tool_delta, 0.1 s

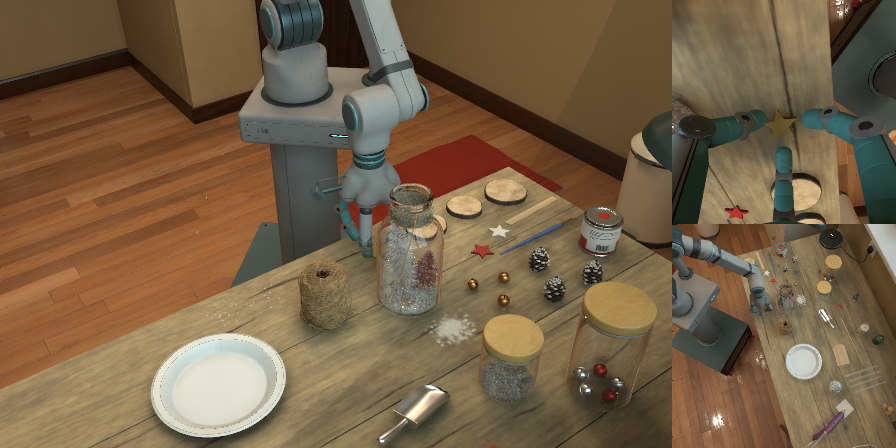R 34 858 1113, 0 100 1, 15 0 99, 48, tips 0 -34 179, 29 17 179, -30 17 179. Camera 889, -2 59 81, 100 4 0

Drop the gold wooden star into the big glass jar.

R499499511500500500501i500501500m500500500
